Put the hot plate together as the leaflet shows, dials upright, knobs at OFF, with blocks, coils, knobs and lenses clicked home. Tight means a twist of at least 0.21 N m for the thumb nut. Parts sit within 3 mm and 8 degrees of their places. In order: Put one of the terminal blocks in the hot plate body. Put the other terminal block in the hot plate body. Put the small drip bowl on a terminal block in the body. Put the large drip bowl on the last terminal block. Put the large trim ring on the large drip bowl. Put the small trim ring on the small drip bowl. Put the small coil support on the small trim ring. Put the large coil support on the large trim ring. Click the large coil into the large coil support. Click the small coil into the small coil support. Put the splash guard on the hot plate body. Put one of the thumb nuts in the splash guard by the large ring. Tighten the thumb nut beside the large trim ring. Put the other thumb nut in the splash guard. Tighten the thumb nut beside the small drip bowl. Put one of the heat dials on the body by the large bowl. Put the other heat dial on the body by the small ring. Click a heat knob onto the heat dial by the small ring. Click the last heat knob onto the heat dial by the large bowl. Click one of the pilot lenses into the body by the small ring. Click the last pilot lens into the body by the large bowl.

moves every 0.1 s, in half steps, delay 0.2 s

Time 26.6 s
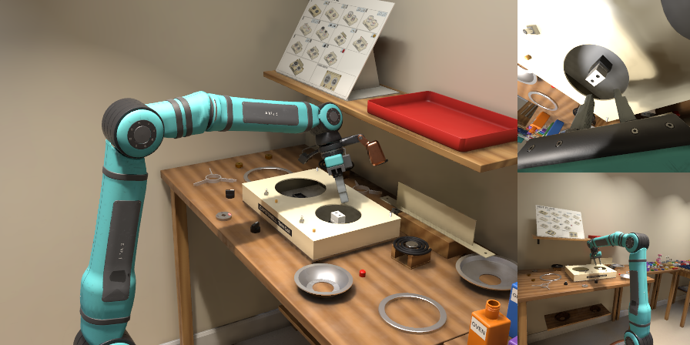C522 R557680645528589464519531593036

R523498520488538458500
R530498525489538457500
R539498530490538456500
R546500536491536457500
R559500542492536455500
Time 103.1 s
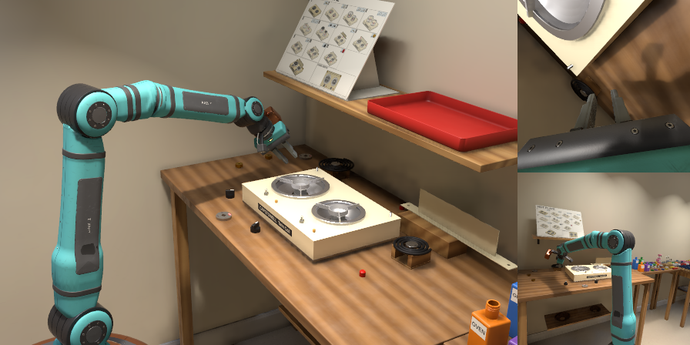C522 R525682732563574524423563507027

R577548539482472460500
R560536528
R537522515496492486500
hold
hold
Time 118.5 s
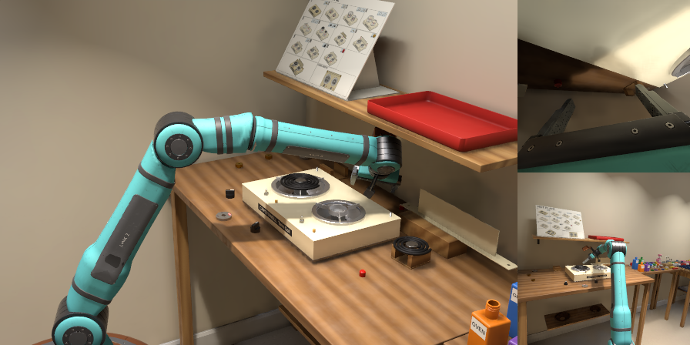C522 R585686683500570571401488511110

R530540491471460483500
R522536491470464485500
R516530495473472490500
R514522500479480493500
R508514503
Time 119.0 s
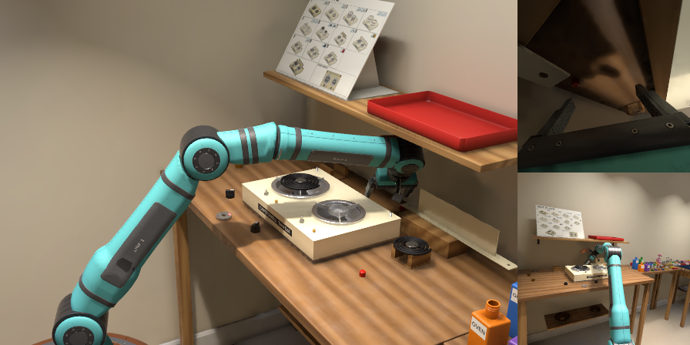C522 R593694682491581558401500485110

hold
hold
hold
hold
R498510500
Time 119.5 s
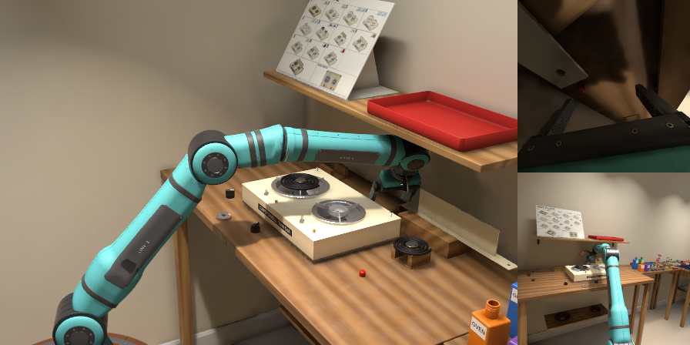C522 R595697682489585551402501479110

R498522500
R498530500
R496530499
R496520499
hold
hold
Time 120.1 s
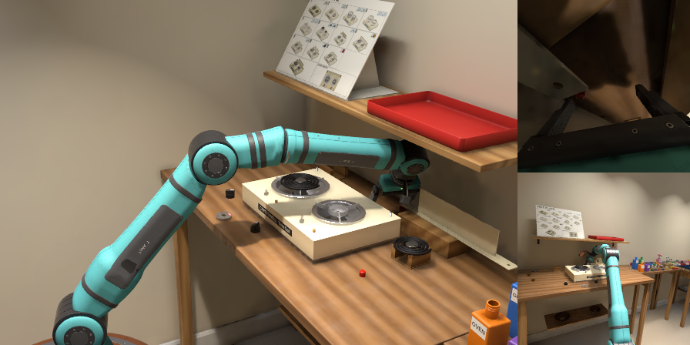C522 R595701682489585551402501479110

R498498500500500500460
R498498500500500500460
R498498500500500500460
R498496500500500500460
R498496500500500500460
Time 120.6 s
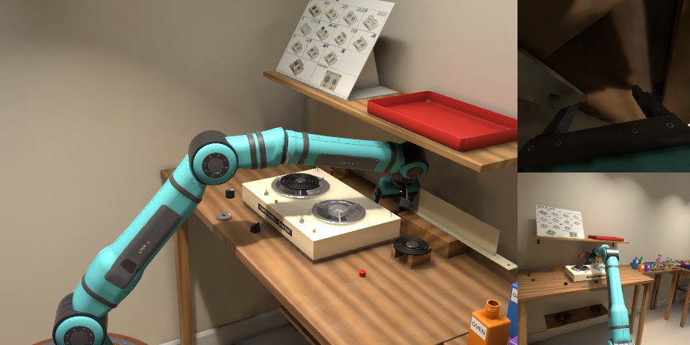C522 R595703682489585551402500479075

R498496500500500500460
R498496500500500500472
hold
hold
hold
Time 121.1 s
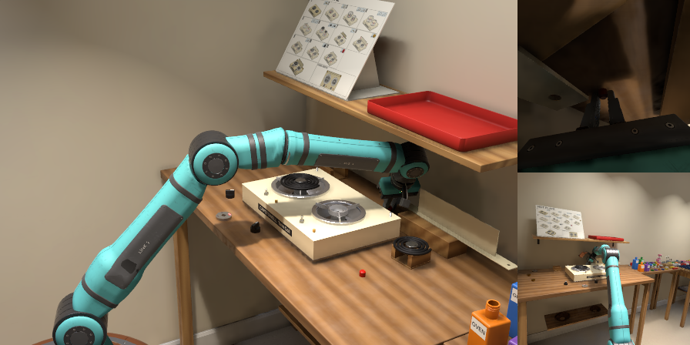C522 R595703682489585551402500479015

R495478497503498497500
R490456492510496494500
R478434471521492486500
R467422447531490478500
R457420418536490476500
R455424398537494476500
R454430389529498483500
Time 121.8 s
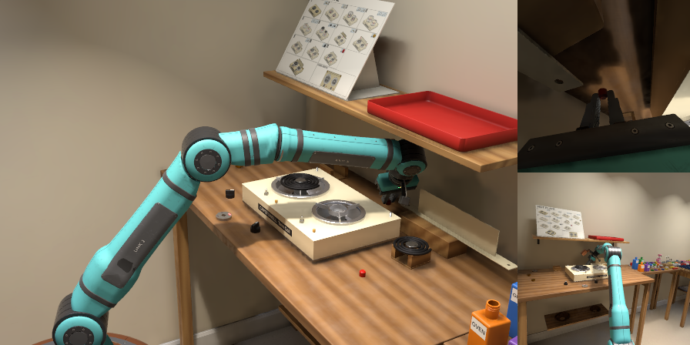C522 R591692676494579561404512475015

R455438387521500489500
R450448382
R444458377506502501500
R437470369499502504500
R432478364494502507500
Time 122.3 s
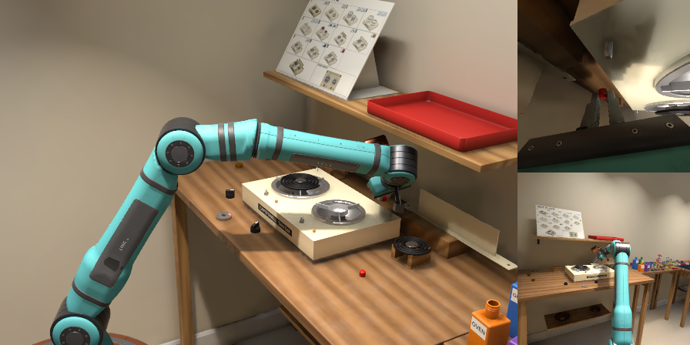C522 R584682657499569572405523477015

R428488362488502507500
R424496361485502511500
R421504362483502510500
R419510364481502512500
R416520365479502511500
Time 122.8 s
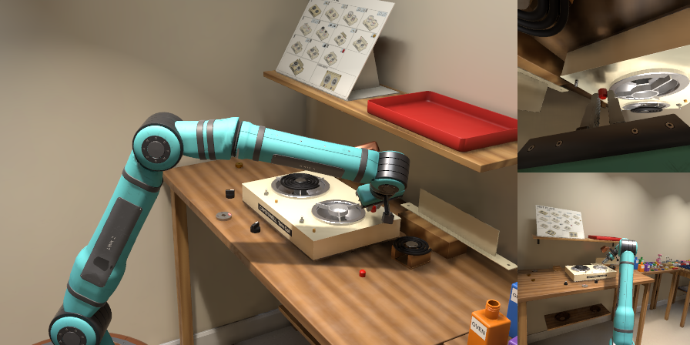C522 R571679631497572569404518478015

R413532369479502512500
R412546375479502512500
R413556379479504512500
R417566389479502512500
R424572403481502510500
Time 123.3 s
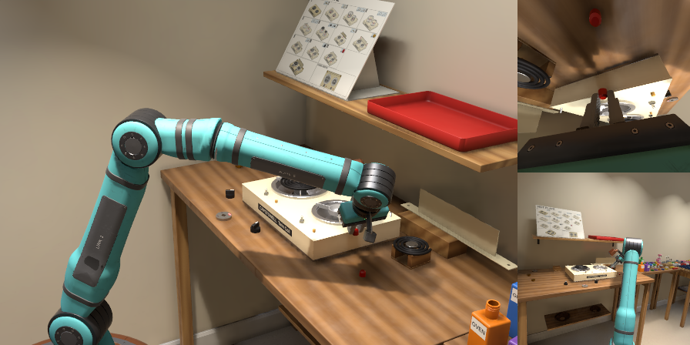C522 R556685606493580560403508478015

R441568425484502509500
R458558450
R475538472
hold
hold
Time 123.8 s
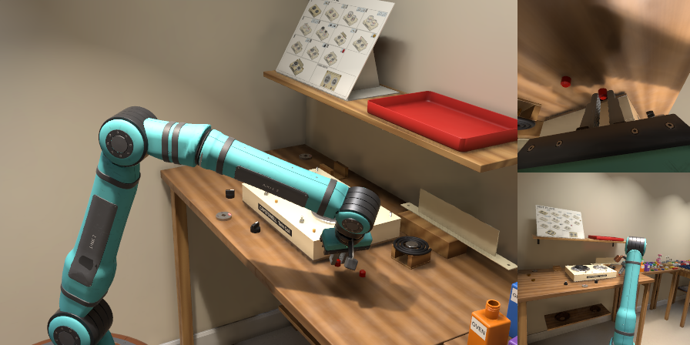C522 R544697591490585552402501479015

hold
hold
R498498500
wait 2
R498506502
R498514502
R498518502
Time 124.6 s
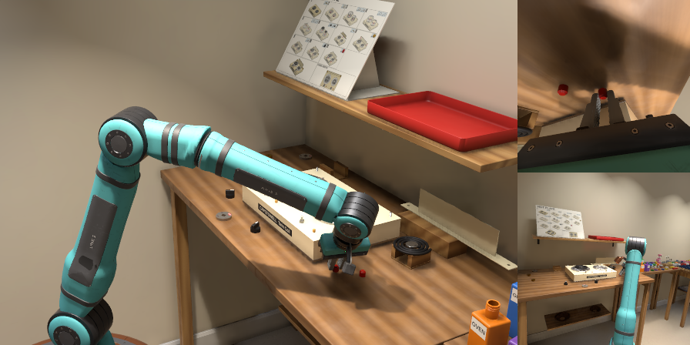C522 R544699590489585551402500479015

R498516500
hold
R498504500500500500519
hold
hold
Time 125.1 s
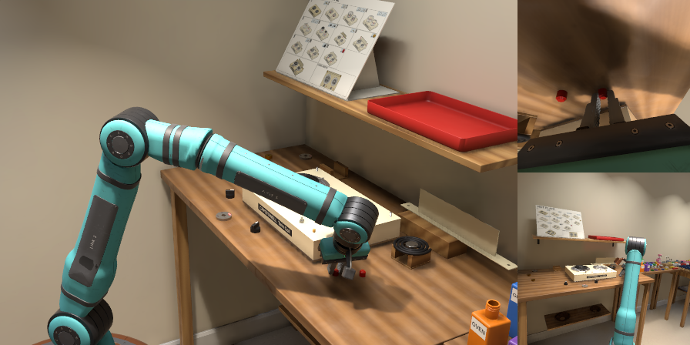C522 R544703590489585551402500479015

hold
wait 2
R500474502
R507450504498504500500
R532432511494516501500
R563430522489532504526
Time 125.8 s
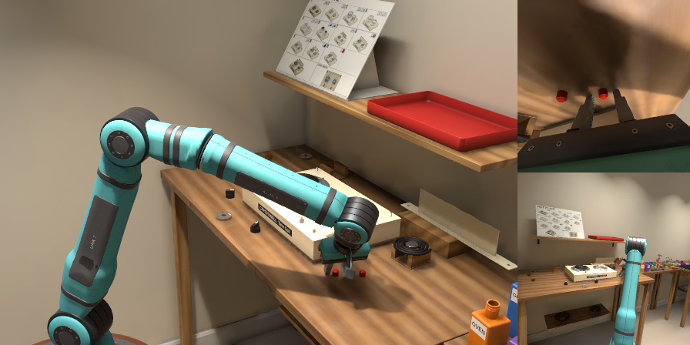C522 R544702590489585551402500479034

R595438533485546505500
R617446540483558504540
R629454544484564503529
R633458546486568500529
R636464544488570499500
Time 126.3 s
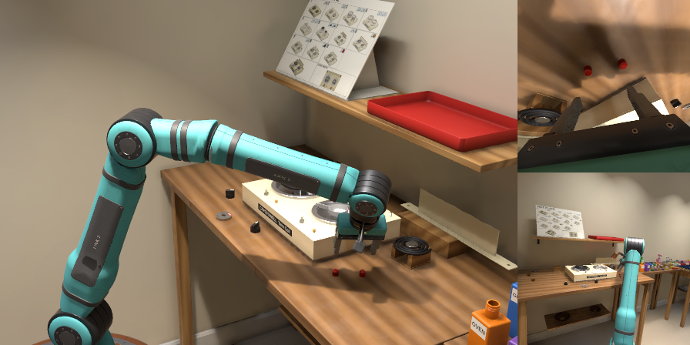C522 R558690595498589545400496503089

R637468547489570498500
R635476544493570496500
R626486542494564496500
R599502533497552495500
R569514523499536494500
